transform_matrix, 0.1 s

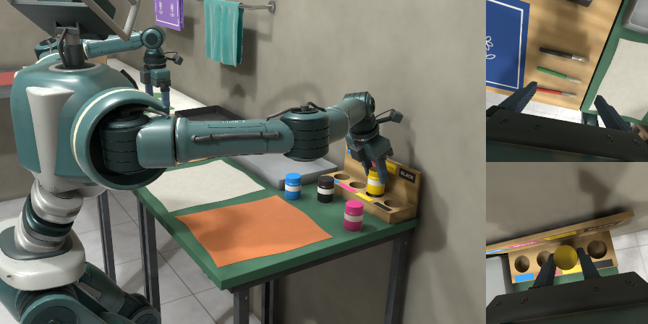R 679 -218 885, 43 4 -90, -2 -100 -5, 40. L 357 388 961, 0 0 -100, 0 -100 0, 110. Base. Camera -236 -1079 1387, 49 79 -36, 85 -52 0
right matrix: 0.905 -0.024 0.425 0.679 -0.043 -0.998 0.036 -0.218 0.424 -0.051 -0.904 0.885; gripper: 0.040
left matrix: 1.000 0.001 0.000 0.357 0.001 -1.000 0.000 0.388 0.000 0.000 -1.000 0.961; gripper: 0.110
base: 0.000 0.000 0.000

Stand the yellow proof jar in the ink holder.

right matrix: 0.904 -0.024 0.426 0.679 -0.047 -0.998 0.045 -0.218 0.424 -0.061 -0.903 0.869; gripper: 0.031
